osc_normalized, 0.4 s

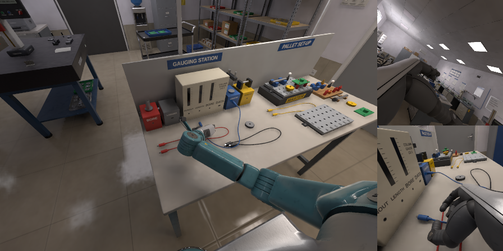R 563 -274 37, 77 -11 -63, -14 -99 0, 13, tips 17 27 106, 18 67 108, 6 44 74. L 142 417 633, 99 12 -4, 10 -92 -37, 96, tips 15 12 123, 21 -106 124, 4 -106 125. Base. Head -22 45. Camera 134 -31 543, 66 -27 -71, -38 -93 0

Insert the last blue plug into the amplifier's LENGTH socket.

[0.255, -0.113, -0.128, 0.017, 0.095, 0.011, 0.73, 0.000, 0.000, 0.000, 0.000, 0.000, 0.000, 0.000, 0.000, 0.000, 0.000, 0.000, 0.000, 0.000, 0.000, 0.000, -1.00, 0.000, 0.000, 0.000, 0.000, 0.000, 0.000, 0.000, 0.000, 0.000, 0.000, 0.000, 0.000, 0.000, 0.000]
